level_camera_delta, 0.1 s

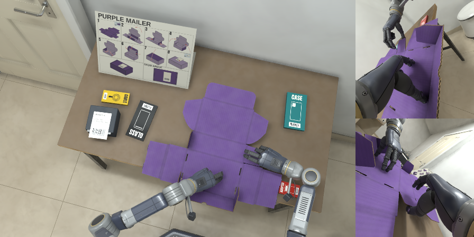R 295 1426 311, -42 79 44, -81 -55 22, 59, tips 15 9 124, 23 83 125, 6 83 125, -10 40 66, -21 39 60. L 110 1482 222, 12 96 25, -93 20 -32, 96, tips 15 13 123, 23 -106 124, 6 -106 125, -10 -40 66, -22 -39 60. Base. Camera 2279, -1 95 32, 100 1 0

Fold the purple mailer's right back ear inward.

R479481505489502493498t501502500i500500500m500500500l500500500 L500508502493500504493t501494502i500500500m500504501r500500499l500500500 B500500500
